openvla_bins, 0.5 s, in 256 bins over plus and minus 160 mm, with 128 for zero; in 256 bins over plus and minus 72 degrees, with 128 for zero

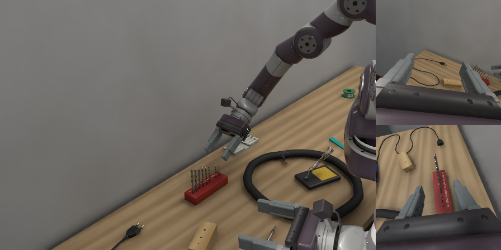R 92 84 1284, -56 79 -25, -71 -30 64, 60. L 130 191 795, -87 -11 48, 46 -50 74, 94. Camera 796, -7 -88 -46

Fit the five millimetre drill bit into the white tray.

119 133 120 128 128 128 61 128 128 128 128 128 128 255
